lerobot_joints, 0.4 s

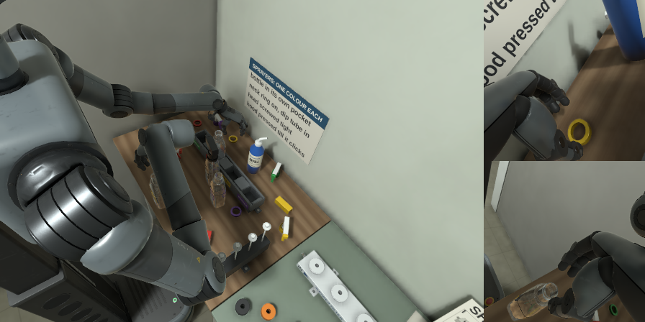R joints 21 25 -63 130 55 -82 -35, 247 87 211, 0 0 -100, -51 86 0, 42, tips 16 17 124, 26 76 124, 6 76 125, -15 77 121. L joints 28 19 -19 60 41 -45 -23, 666 224 56, 2 -1 -100, -87 49 -2, 57, tips 16 -10 123, 27 -84 125, 6 -84 125, -16 -84 121. Torso joints 785. Base. Camera 125 -472 907, 43 48 -77, 81 -57 9
{"right_j1.pos": 21.2, "right_j2.pos": 25.2, "right_j3.pos": -62.7, "right_j4.pos": 130.2, "right_j5.pos": 54.8, "right_j6.pos": -82.3, "right_j7.pos": -35.5, "right_grip.pos": 44, "right_thumb_x.pos": 16.4, "right_thumb_y.pos": 17.4, "right_thumb_z.pos": 123.6, "right_index_x.pos": 26.2, "right_index_y.pos": 75.5, "right_index_z.pos": 124.4, "right_middle_x.pos": 5.6, "right_middle_y.pos": 76.1, "right_middle_z.pos": 124.6, "right_ring_x.pos": -15.2, "right_ring_y.pos": 76.5, "right_ring_z.pos": 121.2, "left_j1.pos": 27.8, "left_j2.pos": 19.2, "left_j3.pos": -18.7, "left_j4.pos": 59.6, "left_j5.pos": 41.1, "left_j6.pos": -45.2, "left_j7.pos": -22.6, "left_grip.pos": 60, "left_thumb_x.pos": 16.4, "left_thumb_y.pos": -9.7, "left_thumb_z.pos": 123.2, "left_index_x.pos": 26.9, "left_index_y.pos": -83.6, "left_index_z.pos": 124.8, "left_middle_x.pos": 5.6, "left_middle_y.pos": -83.8, "left_middle_z.pos": 124.6, "left_ring_x.pos": -15.9, "left_ring_y.pos": -83.8, "left_ring_z.pos": 121.3, "t1.pos": 785.3, "forward.pos": 0.0, "left.pos": 0.0, "turn_left.pos": 0.0}

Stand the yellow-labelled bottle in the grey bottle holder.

{"right_j1.pos": 19.4, "right_j2.pos": 26.2, "right_j3.pos": -65.1, "right_j4.pos": 126.1, "right_j5.pos": 52.9, "right_j6.pos": -77.9, "right_j7.pos": -39.4, "right_grip.pos": 39, "right_thumb_x.pos": 16.9, "right_thumb_y.pos": 20.9, "right_thumb_z.pos": 123.6, "right_index_x.pos": 26.1, "right_index_y.pos": 74.1, "right_index_z.pos": 124.4, "right_middle_x.pos": 5.6, "right_middle_y.pos": 74.6, "right_middle_z.pos": 124.6, "right_ring_x.pos": -15.2, "right_ring_y.pos": 73.5, "right_ring_z.pos": 121.2, "left_j1.pos": 27.8, "left_j2.pos": 19.2, "left_j3.pos": -18.7, "left_j4.pos": 59.6, "left_j5.pos": 41.2, "left_j6.pos": -45.1, "left_j7.pos": -22.6, "left_grip.pos": 60, "left_thumb_x.pos": 16.4, "left_thumb_y.pos": -9.5, "left_thumb_z.pos": 123.2, "left_index_x.pos": 27.0, "left_index_y.pos": -83.6, "left_index_z.pos": 124.8, "left_middle_x.pos": 5.6, "left_middle_y.pos": -84.3, "left_middle_z.pos": 124.6, "left_ring_x.pos": -16.0, "left_ring_y.pos": -84.0, "left_ring_z.pos": 121.3, "t1.pos": 785.4, "forward.pos": 0.0, "left.pos": 0.0, "turn_left.pos": 0.0}
